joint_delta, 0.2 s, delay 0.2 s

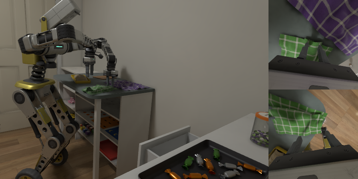R joints 106 17 -100 110 103 -80 87, 343 -3 929, 0 0 -100, 7 -100 0, 80. L joints 103 39 -121 102 96 -67 136, 441 183 827, 0 0 -100, 98 -22 -1, 32. Torso joints 350. Base. Camera 848 -1217 1142, -14 96 -23, 98 16 7

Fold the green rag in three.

L487498497497488512503500 B500500500
